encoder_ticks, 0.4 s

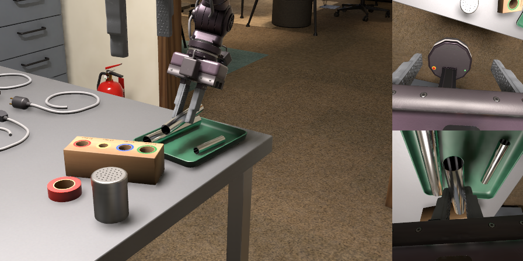R joints 85 48 -104 49 -64 33 14, 608 -374 67, 13 43 -89, -99 13 -8, 21. L joints 128 -5 -115 70 -78 45 161, 510 -49 312, 0 0 -100, 0 -100 0, 110. Torso joints 787. Camera 154 575 482, 38 -84 -39, -91 -41 0
3015,2590,866,2608,1325,2429,2203,21,3503,1996,741,2845,1160,2555,3879,110,787

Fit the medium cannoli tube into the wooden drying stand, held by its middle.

3128,2572,826,2807,1358,2192,2073,0,3503,1995,741,2844,1159,2555,3878,110,787
